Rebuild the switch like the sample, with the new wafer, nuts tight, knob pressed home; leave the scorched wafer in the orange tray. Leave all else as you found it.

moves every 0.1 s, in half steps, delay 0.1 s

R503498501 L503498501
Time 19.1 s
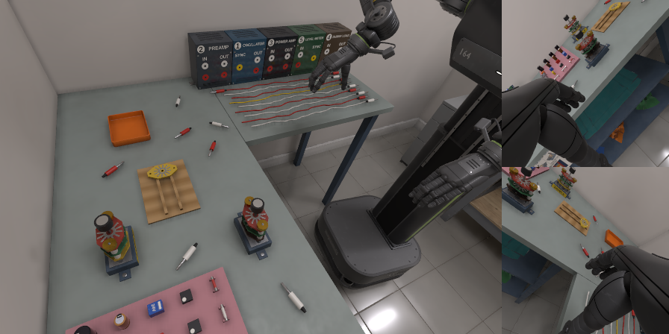C547 R569592422500600500403500475080t513490603i518589604m503590605r489590602l476588586e593521500 L614603337500600500597500525081t513510603i518411604m503410605r489410602l476412586e698571299

R501492493 L493490504503504501500e488492495
R495482480500496500500 L482476508504508500500e474486490
R488468459500494500500 L462456514507514501500e452474484
R483454441500490500500 L447438521512522500500e434462480
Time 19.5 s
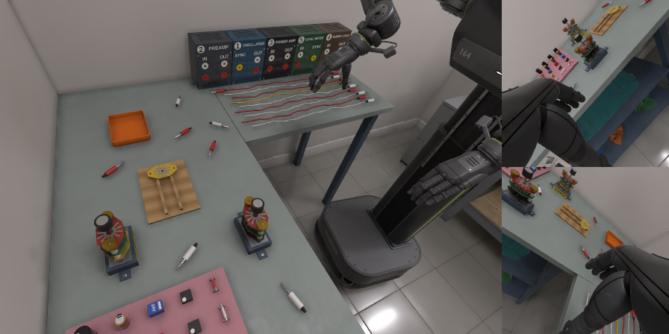C547 R568590420500600500403500474080t513490603i518589604m503590605r489590602l476588586e592520498 L612601338500600501597499523081t513510603i518411604m503410605r489410602l476412586e696570298

R478442425500490500500 L434424526514526501500e422456480
R479438418500488500500 L428414527517530502500e418454484
R479434413498488501500 L424408529519532501500e414454491
R478432412498486501500 L423406530519532501500e415452495
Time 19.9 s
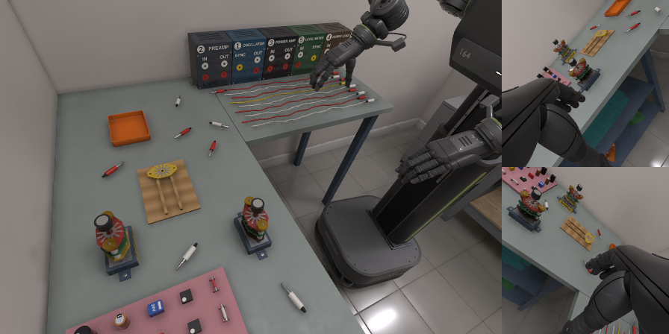C547 R565581407501600501405501468080t513490603i518589604m503590605r489590602l476588586e590515489 L601589342501600509600498508081t513510603i518411604m503410605r489410602l476412586e684564295

R478434416498488501500 L425410531519530501500e418452501
R478436420498488501500 L429414529517530502500e422452505
R483446434498490501500 L439426525515526503500e433458508
R488458450498492501500 L452442520513520502500e448466509
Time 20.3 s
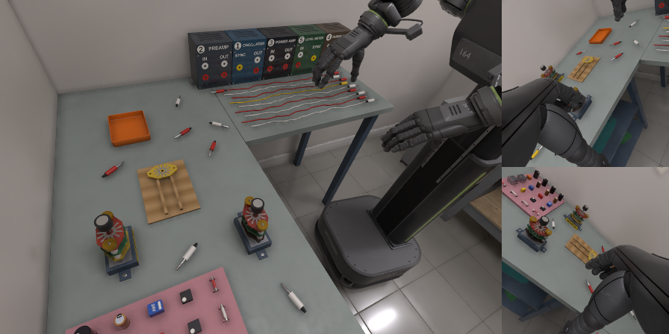C547 R561570392501600500408501461080t513490603i518589604m503590605r489590602l476588586e589510477 L588574347504598520599498489081t513510603i518411604m503410605r489410602l476412586e669556294

R493472467 L471462514508512502500e467478507
L487480510e485484502
Le494494501
hold
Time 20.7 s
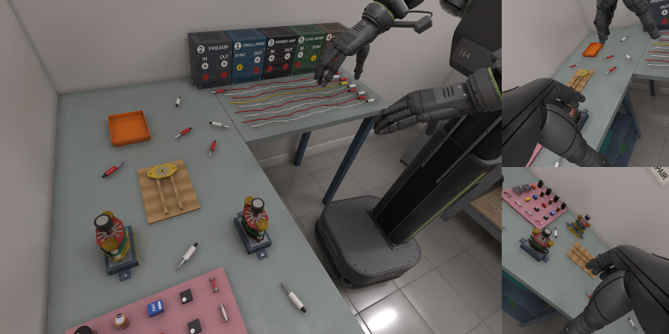C547 R559565386500600500409500459080t513490603i518589604m503590605r489590602l476588586e589508471 L582568348504597524598500482081t513510603i518411604m503410605r489410602l476412586e663551295

hold
hold
L501498502
hold
R503498505 L504496503
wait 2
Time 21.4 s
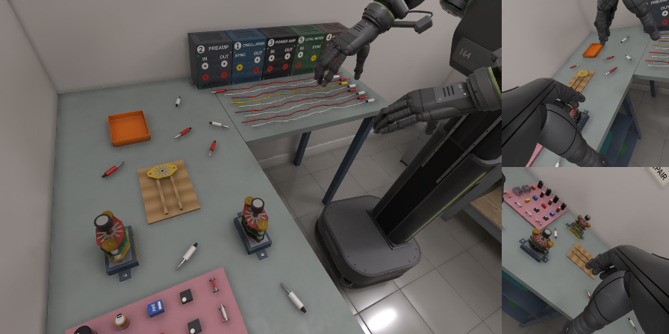C547 R559565386500600500409500459080t513490603i518589604m503590605r489590602l476588586e589508471 L582568348504597524598500482081t513510603i518411604m503410605r489410602l476412586e663550295

L502498503
R502498503
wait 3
R502506503e499510498 L502506503e497510502
R502520503e499524498 L502520503e497524502
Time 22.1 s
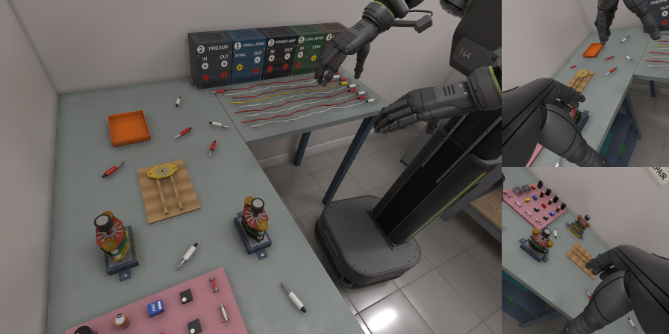C547 R560565387500600500409500459080t513490603i518589604m503590605r489590602l476588586e589508472 L582567349504597524598500482081t513510603i518411604m503410605r489410602l476412586e663550295

R501538502e499540498 L502538503e497538502
R501552502e498552497 L501552502e498550501
R503560501e498558497 L501558502e500554500
R504560503e499560498 L503558501e498556501
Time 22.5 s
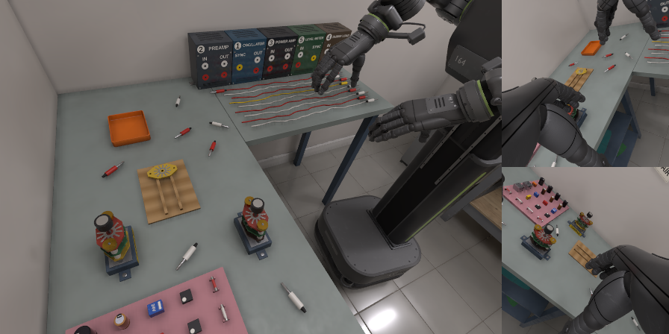C547 R559572387500600500409500459080t513490603i518589604m503590605r489590602l476588586e589513472 L582574349504597524598500482081t513510603i518411604m503410605r489410602l476412586e663556295

R504558503e499560498 L504558503e498558501
R502556503e499560498 L504556503e498560501
R502554503e499558498 L502554503e497558502
R501554502e499558498 L501554502e497556502
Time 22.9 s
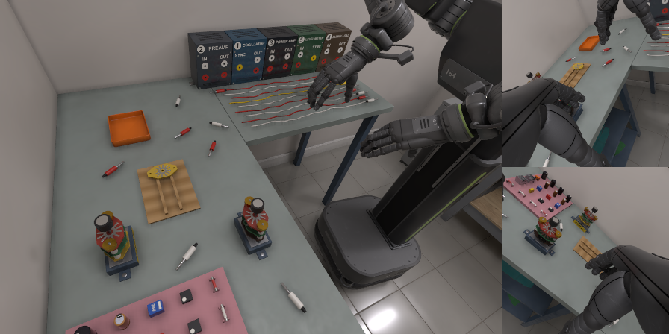C547 R560582387500600500409500459080t513490603i518589604m503590605r489590602l476588586e589523472 L582585349504597524598500482081t513510603i518411604m503410605r489410602l476412586e663565295

R501554502e499556498 L501552502e497556502
R501552502e499556498 L503550501e497554502
R502550503e499554498 L504550503e497554502
R502548503e500552500 L502548503e497552502
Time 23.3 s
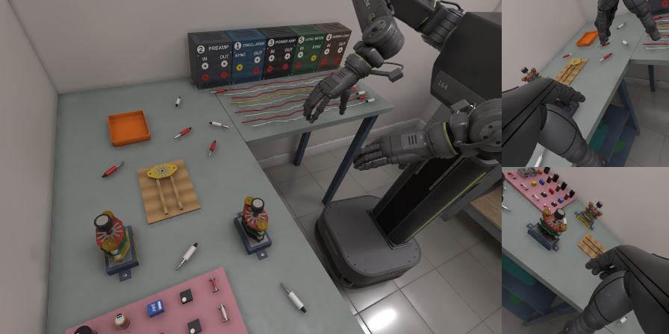C547 R560592387500600500409500459080t513490603i518589604m503590605r489590602l476588586e589533472 L582594349504597524598500482081t513510603i518411604m503410605r489410602l476412586e663575295

R502540503e502548499 L502540503e494548501
R501526502e502536499 L501526502e494536501
hold
hold
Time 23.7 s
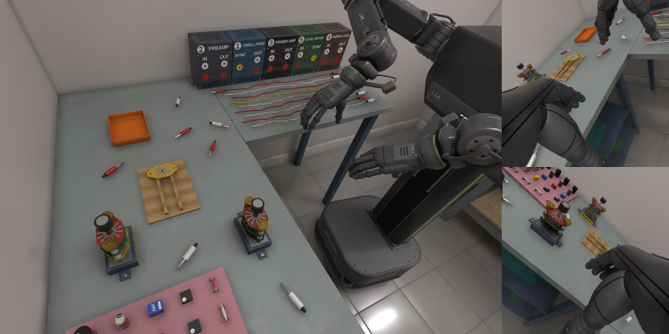C547 R559598387500600500409500459080t513490603i518589604m503590605r489590602l476588586e589541472 L582601349504597524598500482081t513510603i518411604m503410605r489410602l476412586e663583295

hold
R504500503
hold
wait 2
B505501502
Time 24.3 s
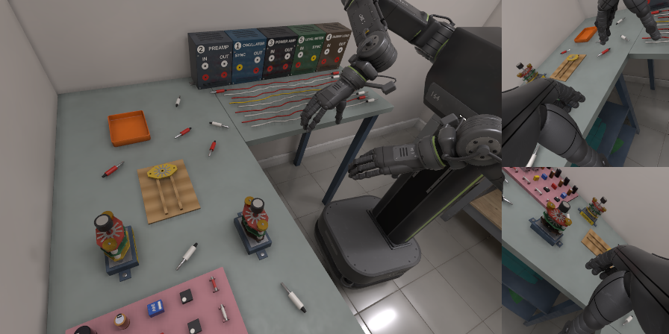C547 R560599387500600500409500459080t513490603i518589604m503590605r489590602l476588586e589541472 L582601349504597524598500482081t513510603i518411604m503410605r489410602l476412586e663584295

B514503506
B524506511
B533508515
B541510518
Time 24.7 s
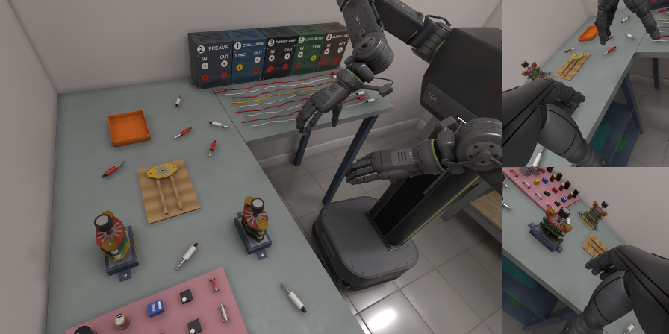C547 R554598381500600499410500457080t513490603i518589604m503590605r489590602l476588586e583542467 L578600343503597524599500484081t513510603i518411604m503410605r489410602l476412586e660584292

B547512520
B551513522
B553513523
B553513523
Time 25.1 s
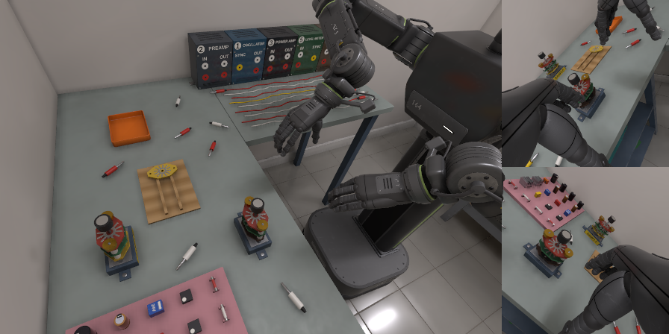C547 R538599362500600500413500451080t513490603i518589604m503590605r489590602l476588586e564542451 L564601325502597524600500490081t513510603i518411604m503410605r489410602l476412586e650584281

B551513522
B547512520
B541510518
R505496504 B533508515
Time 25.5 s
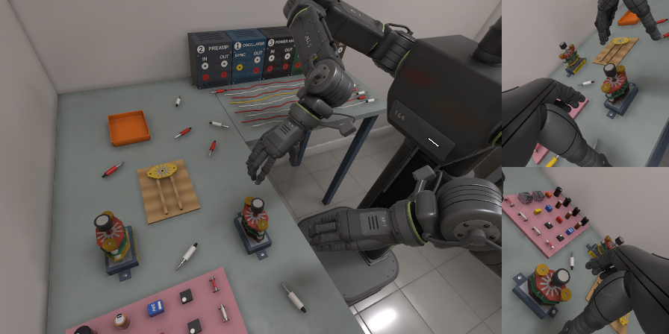C547 R523599341500600500416500446080t513490603i518589604m503590605r489590602l476588586e542541432 L551601306501597524600500497081t513510603i518411604m503410605r489410602l476412586e640584267

B525506511
B516504507
hold
hold
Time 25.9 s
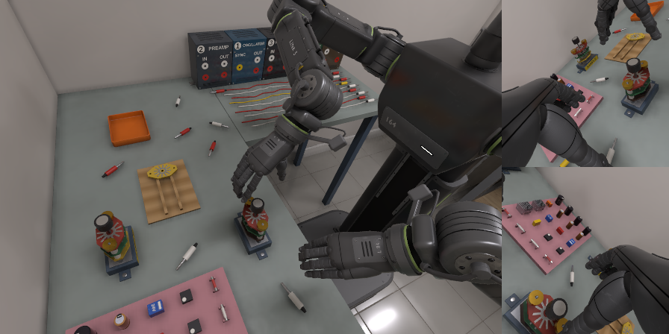C547 R517599331500600500418500443080t513490603i518589604m503590605r489590602l476588586e532541421 L546601298500597524600500500081t513510603i518411604m503410605r489410602l476412586e635584260

hold
hold
hold
hold
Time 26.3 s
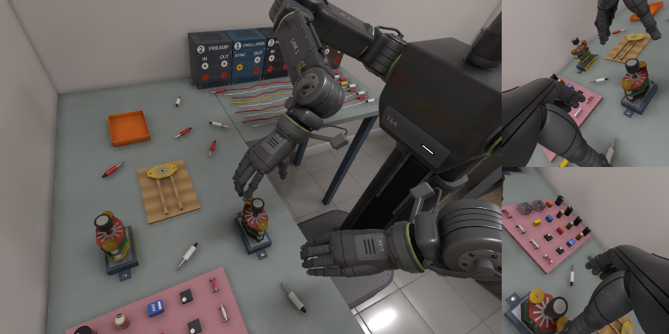C547 R518598332500600500418500443080t513490603i518589604m503590605r489590602l476588586e532541421 L547601298500597524600500500081t513510603i518411604m503410605r489410602l476412586e635584260

hold
hold
hold
Lm500501500
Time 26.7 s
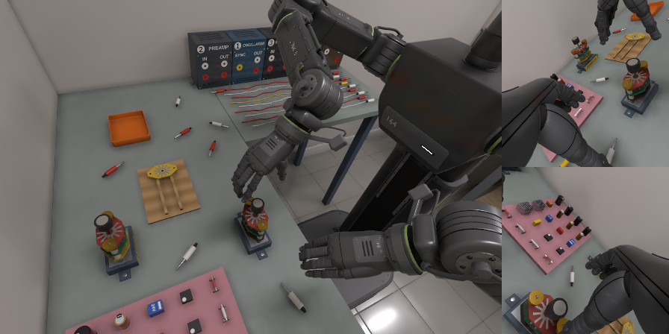C547 R518598332500600500418500443080t513490603i518589604m503590605r489590602l476588586e532541421 L546601298500597524600500500081t513510603i518411604m503410605r489410602l476412586e635584260

Li498500500m500516499r500509501l500502501
Li497500500m500537488r500536496l502520506
Li496500500m501547468r502554473l505545497
Li497500500m502535463r502544457l506551473
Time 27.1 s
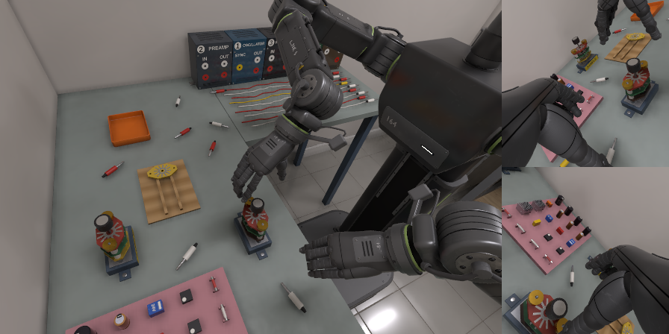C547 R517599332500600500418500443080t513490603i518589604m503590605r489590602l476588586e532541421 L546601298500597524600500500073t513510603i515411604m503438599r489435602l478425591e635584260

Lr502520462l504533460
hold
Lm500501494l500500488
Li500501500r500499496l500499496
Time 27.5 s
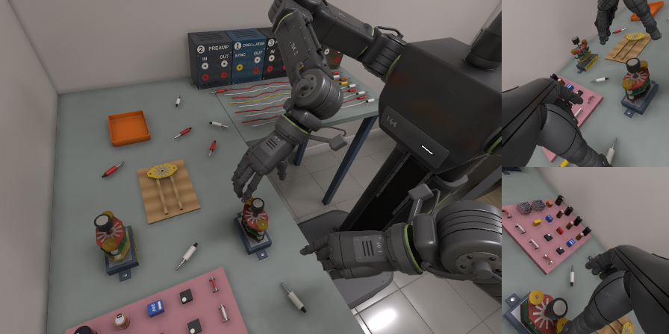C547 R517599332500600500418500443080t513490603i518589604m503590605r489590602l476588586e532541421 L546601298500597524600500500060t513511603i513412604m505464566r491467559l482468553e635584260

R501506502t500506501i500494501m500494500r500494500l500496502 L499506503t500494501i500506501m500500497
R499516503t500511501i500489501m500488500r500488500l500491504 L500516504t500489501i500511501
R499526503t500511501i500488501m500488500r500488500 L500526504t500488501i500511500
R499532503t500512500i500489500m500488500r500489500l500495503 L500532504t500487500
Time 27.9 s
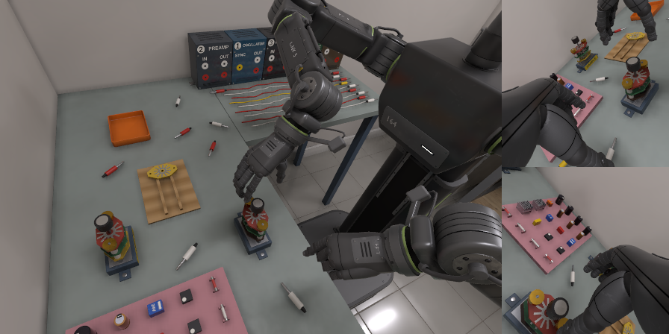C547 R517600332500600500418500443070t513498605i518580606m503581605r490581602l476582589e531542420 L546603298500597524600500500047t513503604i513422607m505464563r491466556l482467551e635584260

R502528503t500506500i500498500m500496500r500495500l501495502 L501528502t500488500i500508499
R502518503t501517500i500492500m500496500r500494500l501493502 Lt500495500i500502500
Rt500502500i500498500m500498500r500498500l500493501 Lt501484499i501517499m500500498r500500498l500500499
Rt500502500i500496500m500495500r500496500 L502500503t500499500i500503500m500499500r500500499
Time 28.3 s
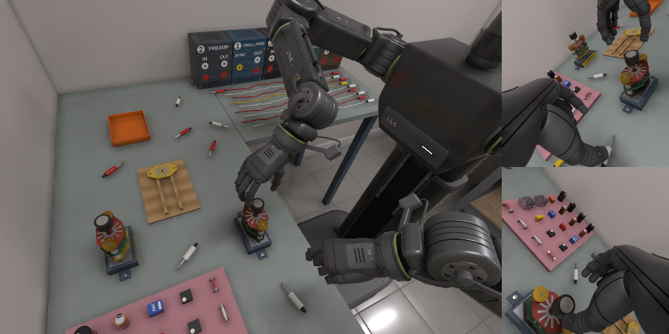C547 R517605332500600500418500443049t513511605i518571606m503574605r490572602l477574591e531544420 L546607298500597524600500500032t513491605i513430605m505464563r491466556l482467550e636586260

Rt500509499i500495500r500497500 Lt499497500i499503500m500500501
Rt502531492i500485498m500492499 Lt499502500m500500501r500500501
Rt500504500i500497500m500498500
Rt499488501i500504500
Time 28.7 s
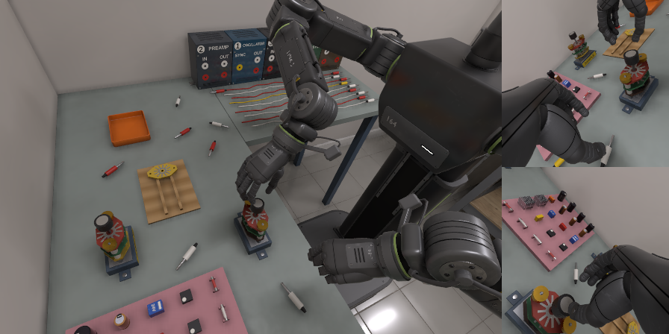C547 R517605332500600500418500443023t514528602i518561605m503567605r490569602l477571591e531545420 L546607298500597524600500500024t512486604i513435606m505463563r492466555l482467550e636586260

hold
Rm500501500
Rm500501500
R500510504
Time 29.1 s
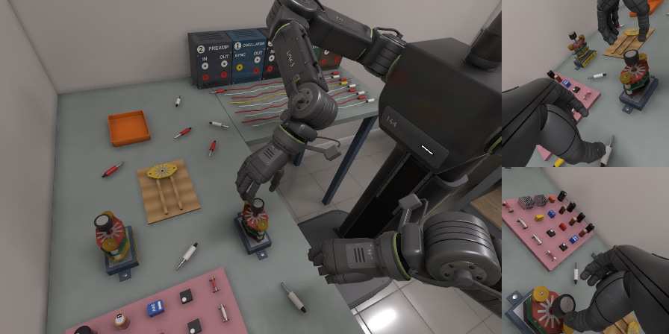C547 R517605332500600500418500443045t512511605i518568605m503568605r490569602l477571591e531545420 L546607298500597524600500500024t512486604i512435606m505463563r492466556l482467550e636586260

R500530504
R499546507501500502500
R499552507
R499548507e496518493
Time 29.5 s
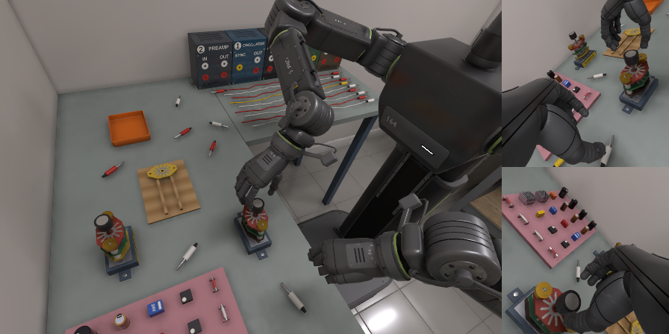C547 R517610332500600500418500443046t512510605i518568605m503569605r490569602l477571591e530547420 L546607298500597524600500500024t512486604i512435606m505463563r492466556l482467550e636586260

R500542504e496518493
R502528503
hold
hold
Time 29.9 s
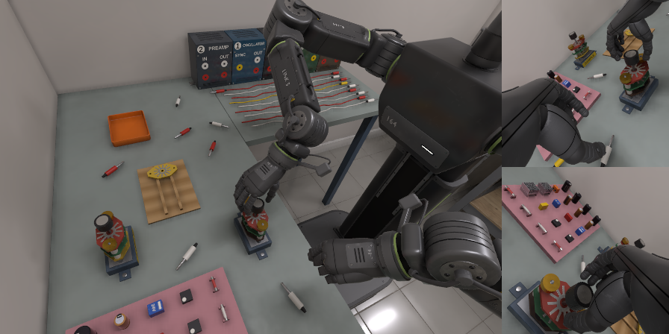C547 R517617333499600500418500443046t512510605i518568605m503569605r490569602l477571591e529550419 L546607298500597524600500500024t512486604i512435606m505463563r492466556l482467550e636586260

R501500502
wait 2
Rt500504500i500497500m500497500r500497500l500495500
Rt500505500i500495500m500495500r500495500l500494500
Rt500505500i500495500m500495500r500495500l500494500
Rt500505500i500495500m500495500r500495500l500494500
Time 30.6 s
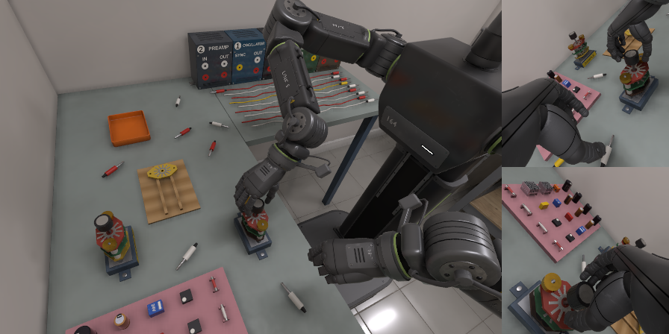C547 R517617333499600500418500443041t512513605i518566605m503566605r490567602l477567591e529550419 L546607298500597524600500500024t512486604i512435606m505463563r492466556l482467550e636586260

Rt500504500i500495500m500495500r500495500l500494500
Rt500504500i500495500m500495500r500495500l500494500
Rt500504500i500495500m500495500r500495500l500495500
Rt500505500i500495500m500495500r500495500l500495500
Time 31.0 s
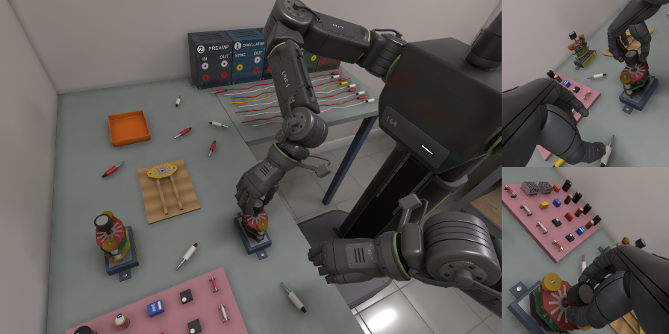C547 R517617333499600500418500443029t512518605i518560605m503560605r490560602l477560591e529550419 L546607298500597524600500500024t512486604i512435606m505463563r492466556l482467550e636586260

Rt500505500i500495500m500495500r500495500l500495500
Rt501512497i500493498m500497499r500494500
Rt504533486i499483493m500491496
Rt507547470i499473487m501486493
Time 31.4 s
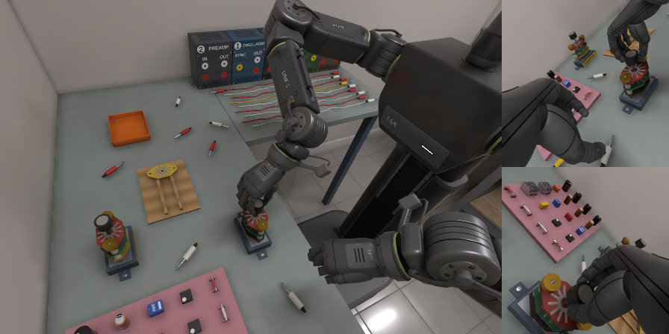C547 R517617332499600500418500443024t512520605i518556606m503557606r490554602l476554591e529550419 L546607298500597524600500500024t512486604i512435606m505463563r492466556l482467550e636586260

R501496502t509549466i499471486m501484493
R499488503t509548465i499468484m501482492r500498500l500498500
R498478501t509548466
R500470500t509547466
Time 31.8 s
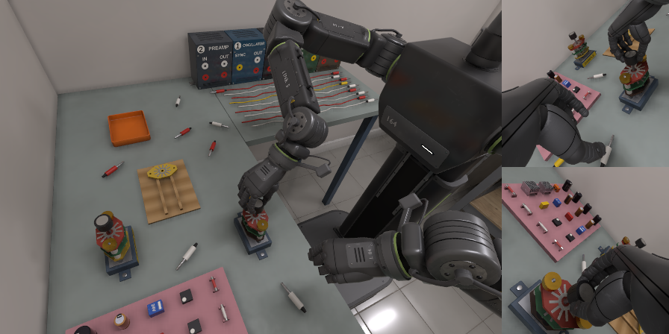C547 R517617333499600500418500443020t512524604i518557605m504557605r490551602l476553591e529551419 L546607299500597524600500500024t512486604i512435606m505463563r492466556l482467550e636586260

R500462500
R500468500
R501474502
R501482502
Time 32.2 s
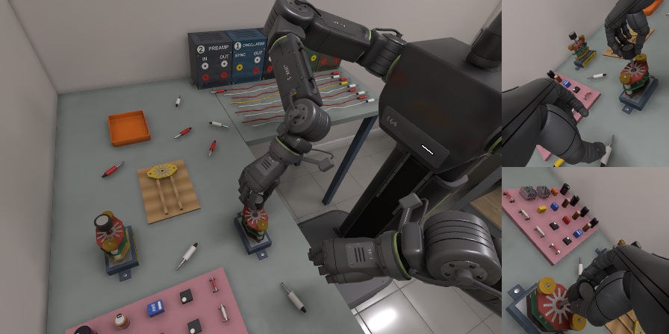C547 R517612332499600500418500443020t512525604i518557606m503557606r490550602l476551591e530548420 L546607298500597524600500500024t512486604i512435606m505463563r492466556l482467550e636586260

R502490503
hold
hold
R503498505
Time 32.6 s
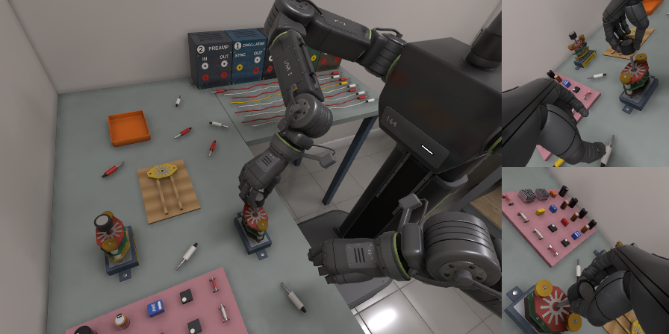C547 R517610333499600500418500443020t512525604i518557606m503557606r490550602l476551591e530547420 L546607298500597524600500500024t512486604i512435606m505463563r492466556l482467550e636586260

R516500521t508542473i498471487m501483492
R533500541499500503500t507536481i498475490m500485494e501492530
R553502569498500505500t506531486i498478492m500487495e502486552
R566504584499500507500t505528488i497480493e503486563
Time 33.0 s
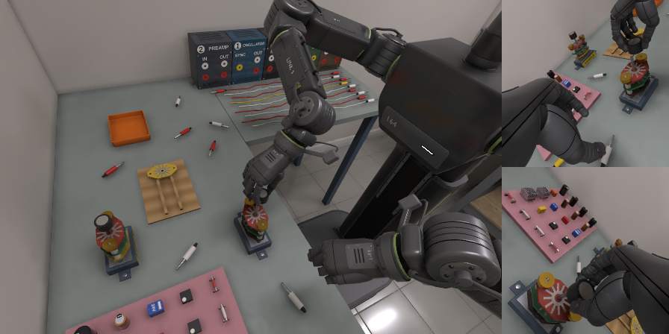C547 R520610336499600500418499443019t512525604i522557606m503557606r490550602l476551591e530547422 L546607298500597524600500500024t512486604i512435606m505463563r492466556l482467550e636586260

R566512584499500507500t505525490m501489496e501496559
R557522573499500507500t504524491i498482494m501490496e500506546
R542538554t503523491i497481493m501491496e497518527
R531556538t502522492i497482494m501492497e492532514
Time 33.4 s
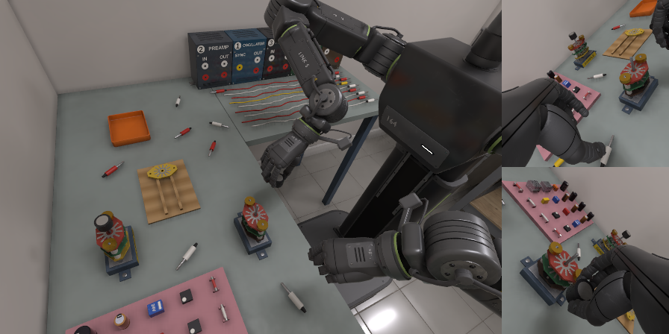C547 R530613350494600499418494443020t514523604i519557606m503555605r490550602l476551591e530545432 L546607299500597524600500500024t512486604i512435606m505463563r492466556l482467550e636586260

R518578524e488548495
R511596512t501521492i499483494m501493497e485560486
R506606506e487570477
R504608503t500521493e489572476
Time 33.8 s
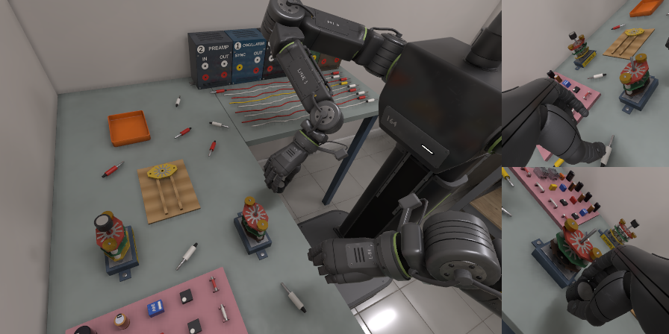C547 R532627354494600499418494443020t515523604i518557606m503555605r490550602l476551591e528552433 L546607298500597524600500500024t512486604i512435606m505463563r492466556l482467550e636586260

R501600502i499484495e492564477
R501586502m501494498
R502566503
R504548503
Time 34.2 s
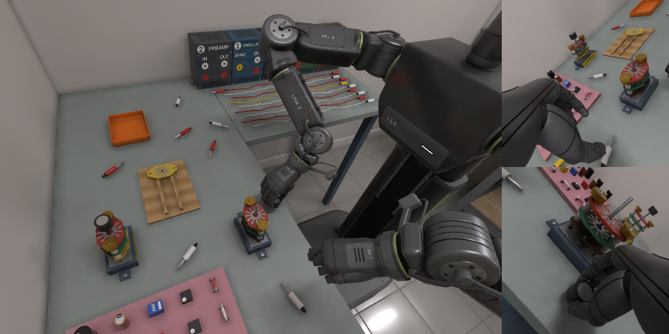C547 R532643354494600499418494443021t514522604i519557606m503555605r490550602l476551591e526564429 L546607298500597524600500500024t512486604i512435606m505463563r492466556l482467550e636586260

R503526501
hold
R501502502
hold
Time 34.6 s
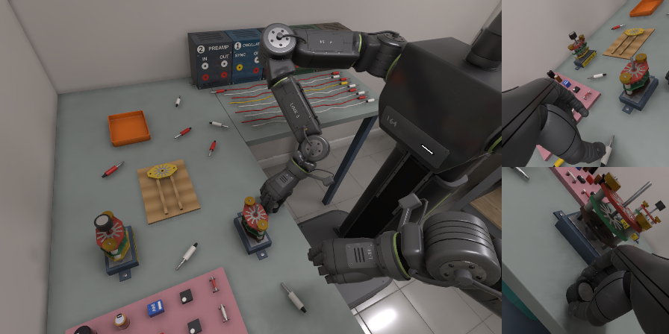C547 R533648354494600499418494443021t513523604i519557606m503555605r490550602l476551591e526568428 L546607298500597524600500500024t512486604i512435606m505463563r492466556l482467550e636586260

hold
R501498502t500511497i499492498m500496499 L501498502t500504500i500496500
Rt500499500i500499500m500499500 L501496502
R501496502i500501500m500501500r500501500l500501500
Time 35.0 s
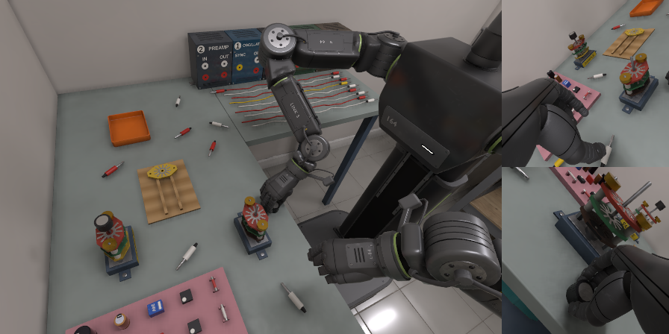C547 R533648354494600499418494443021t513522604i519557606m503556606r490550602l476551591e526568428 L546607298500597524600500500027t512488604i512433606m505463563r492466556l482467550e636586260

Rt500499500i500502500m500502500r500502500l500502500 L501494502
R501496502t500499500i500502500m500503500r500503500l500503500
R501496502t500498500i500502500m500503500r500504500l500504500 L501494502
R501494502t500492500i500507500m500508500r500511500l500512500
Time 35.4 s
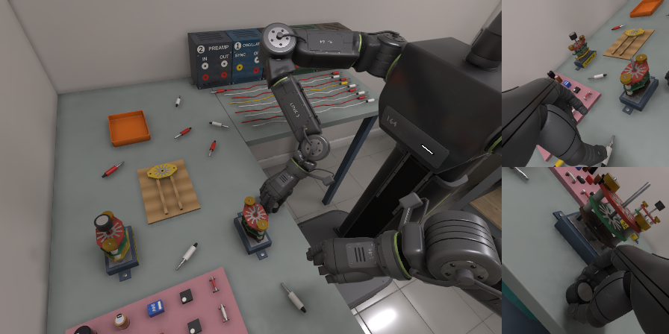C547 R533648354494600499418494443026t513520604i519560606m503558606r490552602l476554591e526568428 L546606298500597524600500500030t512490604i512431606m505463563r492466556l482467550e636586260

R501492502t500490500i499509500m500510500r500516500l500514500 L500496504
R501478502r500512500 L494502510499500503500
R501458502r500508500l501506500 L487510519497500504500
R501428502l501504500e502448512 L478514531498500508500
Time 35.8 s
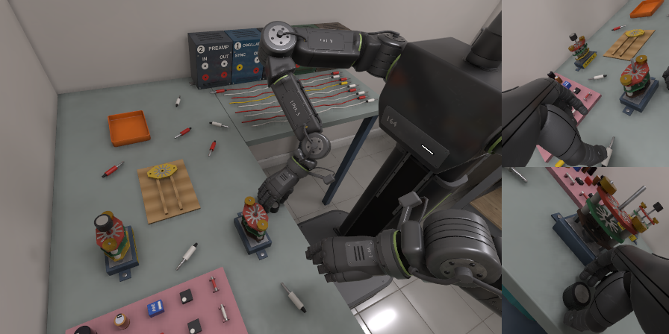C547 R532646354493600499418494443045t513511604i518568606m503568606r490567602l476568592e526567428 L545606299499597524600501500030t512490604i512431606m505463563r492466556l482467550e636586260

R501402502e505428518 L471514542497498511500
R501386502l500501500e510420522 L462514551496498514500
R497384499e513426523 L456514557494498515500
R491400496e514436520 L454514561495498516500
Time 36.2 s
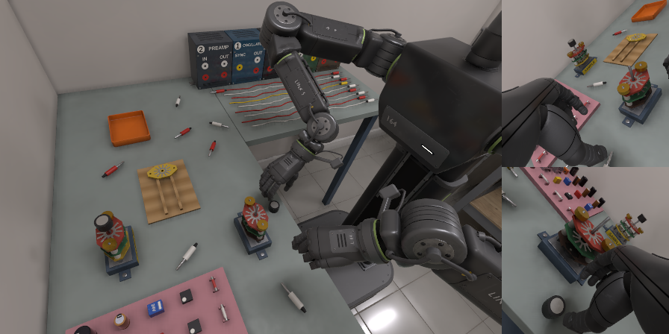C547 R532629354493600499418494443046t513510604i518569606m503569606r490569602l477571592e527557431 L539609306493597522600507500030t512490604i512431606m505463563r492466556l482467550e631589262

R483422491 L452514561495496516500
R474444487491492500500 L450516562495496516500
R467462482483484503500 L452516561495496516500
R454476475474478503500 L456514557495498516500
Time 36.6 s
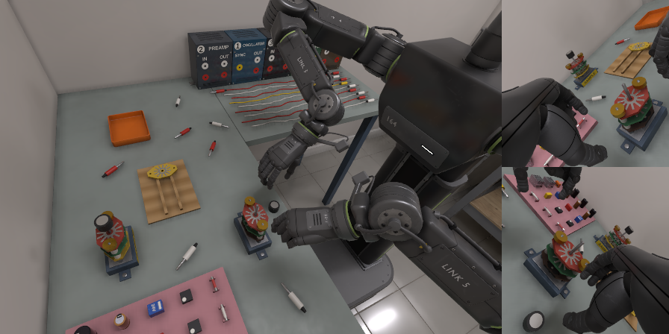C547 R528616351493600495420492440046t513510604i518569606m503569606r490569602l477571592e529548437 L529612317483597518599517502030t512490604i512431606m505463563r492466556l482467550e619595268

R442488471470474503500 L462512551496498514500
R436496467470474503500e498534538 L471510542497498511500
R436502467471474505500e498534529 L476508532499498510500
R451508475477480504500 L486510520
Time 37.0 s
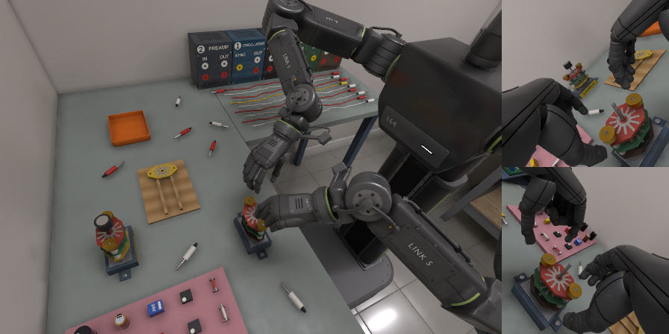C547 R518614345494597477430480431046t513510604i518569606m503569606r490569602l477571592e529553443 L523614324476596516597524503030t512490604i512431606m505463563r492466556l482467550e613599273

R471514484485488502500 L494514510
R487512493 L500510504498500501500
hold
R502500499498500501500 L503500501
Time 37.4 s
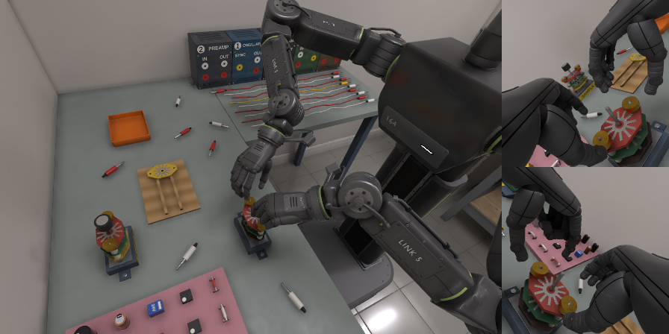C547 R514616342495596471434475429046t513510604i518569606m503569606r490569602l477571592e529556444 L521616325475596515597525503030t512490604i512431606m505463563r492466556l482467550e612600274

hold
R503500501
hold
hold
hold
